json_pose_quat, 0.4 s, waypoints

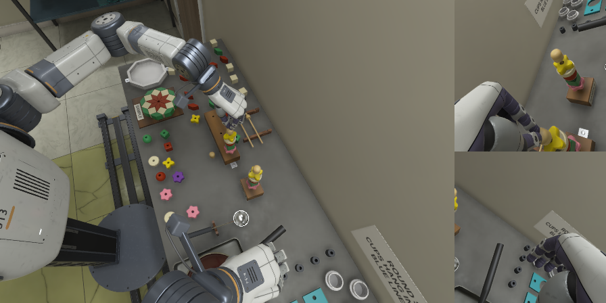R 574 -199 278, 0 0 -100, 98 20 0, 70, tips 15 5 124, 21 89 126, 4 90 126, -12 90 121, -28 92 108. L 606 170 210, 0 0 -100, -84 54 0, 0, tips 15 -40 125, 17 -51 125, 7 -44 67, -10 -42 59, -22 -41 53. Camera 536 -194 773, 7 44 -89, 98 -18 -1
{"right": {"position": [0.574, -0.199, 0.278], "rotation": [0.000, -0.632, -0.775, -0.001], "gripper": 0.070, "thumb": [0.015, 0.005, 0.124], "index": [0.021, 0.089, 0.126], "middle": [0.004, 0.090, 0.126], "ring": [-0.012, 0.090, 0.121], "little": [-0.028, 0.092, 0.108]}, "left": {"position": [0.606, 0.170, 0.210], "rotation": [0.000, -0.477, 0.879, -0.001], "gripper": 0.000, "thumb": [0.015, -0.040, 0.125], "index": [0.017, -0.051, 0.125], "middle": [0.007, -0.044, 0.067], "ring": [-0.010, -0.042, 0.059], "little": [-0.022, -0.041, 0.053]}}

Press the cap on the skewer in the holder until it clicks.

{"right": {"thumb": [0.015, 0.005, 0.125]}, "left": {"position": [0.606, 0.170, 0.224], "rotation": [0.000, -0.477, 0.879, 0.000], "thumb": [0.016, -0.050, 0.121], "index": [0.018, -0.041, 0.122], "middle": [0.007, -0.044, 0.066], "little": [-0.021, -0.041, 0.054]}}
